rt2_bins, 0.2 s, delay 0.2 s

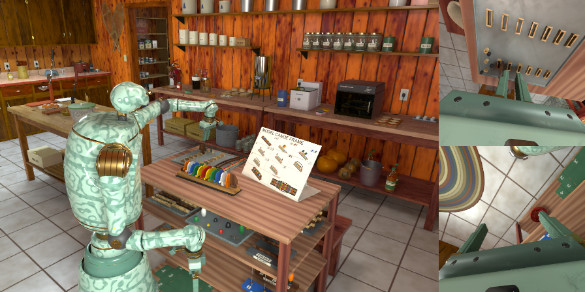R 372 -295 617, 0 0 -100, 0 100 0, 110. L 516 553 936, -14 15 -98, -74 -67 0, 15. Base. Camera 307 -1350 1569, 15 93 -34, 99 -15 0

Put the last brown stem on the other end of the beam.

0 128 128 128 128 128 128 0 126 138 121 128 128 128 220 128 128 128
